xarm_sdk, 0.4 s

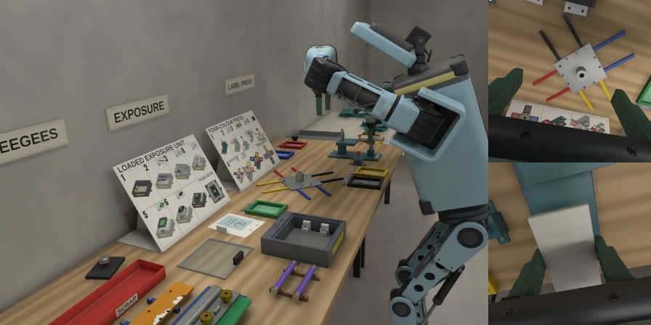R 298 -427 99, 0 0 -100, -1 -100 0, 57. L 429 -52 311, 0 0 -100, 0 100 0, 110. Base. Camera -20 1478 609, 46 -83 -31, -88 -46 -6
right.set_servo_cartesian([297.9, -427.2, 99.4, 179.9, -0.2, -0.5])
right.set_gripper_position(443)
left.set_servo_cartesian([429.0, -51.6, 310.5, -180.0, 0.0, -179.9])
left.set_gripper_position(850)
base.move(0.0, 0.0, 0.0)

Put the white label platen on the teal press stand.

right.set_servo_cartesian([297.5, -421.3, 83.3, 180.0, -0.2, -0.5])
right.set_gripper_position(371)
left.set_servo_cartesian([428.8, -51.6, 310.6, -180.0, 0.0, -179.9])
base.move(-0.1, 0.1, 0.0)
